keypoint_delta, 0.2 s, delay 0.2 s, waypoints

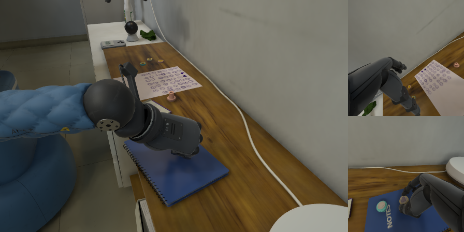R 6 333 402, -3 84 54, 99 9 -9, 12, tips 16 25 124, 25 63 125, 6 45 64, -14 43 57. L -156 102 864, 0 100 0, -95 0 -32, 96, tips 17 13 122, 29 -106 123, 6 -107 125, -18 -107 121. Camera 380, -1 55 84, 100 2 0

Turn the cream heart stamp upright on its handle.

R502524479508467539484467542t501508499i499492498m500500500r500500500 L500500500499500500499499501
